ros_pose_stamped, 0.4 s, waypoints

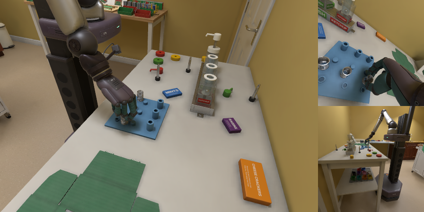R 378 -330 907, 0 -1 -100, 98 -21 0, 19, tips 15 29 124, 24 61 125, 6 63 125, -10 40 66, -21 39 60. Base. Camera 582 -708 1289, -18 76 -63, 96 28 7
pose: {position: {x: 0.3785, y: -0.3304, z: 0.9074}, orientation: {x: 0.779, y: 0.627, z: -0.003, w: 0.001}}
gripper: {position: 0.0186}
thumb: {thumb_x: 0.0146, thumb_y: 0.0286, thumb_z: 0.1244}
index: {index_x: 0.0237, index_y: 0.0612, index_z: 0.1255}
middle: {middle_x: 0.0065, middle_y: 0.0632, middle_z: 0.1251}
ring: {ring_x: -0.0102, ring_y: 0.0405, ring_z: 0.0660}
little: {little_x: -0.0212, little_y: 0.0392, little_z: 0.0595}
base: {forward: 0.0000, left: 0.0000, turn_left: 0.000}

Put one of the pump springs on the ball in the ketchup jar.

pose: {position: {x: 0.3841, y: -0.3260, z: 0.9265}, orientation: {x: 0.779, y: 0.627, z: 0.001, w: 0.000}}
gripper: {position: 0.0036}
thumb: {thumb_x: 0.0153, thumb_y: 0.0377, thumb_z: 0.1229}
index: {index_x: 0.0235, index_y: 0.0596, index_z: 0.1248}
middle: {middle_x: 0.0064, middle_y: 0.0590, middle_z: 0.1243}
ring: {ring_x: -0.0102, ring_y: 0.0405, ring_z: 0.0609}
little: {little_x: -0.0213, little_y: 0.0392, little_z: 0.0562}
base: {forward: -0.0001, left: 0.0001, turn_left: 0.000}
